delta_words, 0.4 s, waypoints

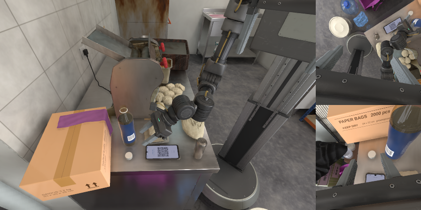R -55 505 368, -74 65 -17, -25 -2 97, 54. L 223 112 274, 0 100 0, -73 0 68, 110. Camera 650, 1 66 75, 100 -1 0

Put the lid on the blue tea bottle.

R left 68 down 90 near 13 tipaway 1 cw 6 tipright 9 L right 0
